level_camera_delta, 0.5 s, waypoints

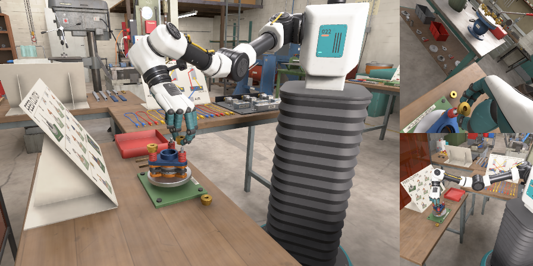R -45 224 613, 0 100 0, 73 0 -69, 20, tips 15 28 124, 23 63 126, 6 63 125, -10 43 56, -22 42 51. Base. Camera 373, 0 33 95, 100 -1 0

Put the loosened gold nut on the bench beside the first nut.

R503499497500504500485t501518495i498489497m500490496r500500500l501500500 B500500500
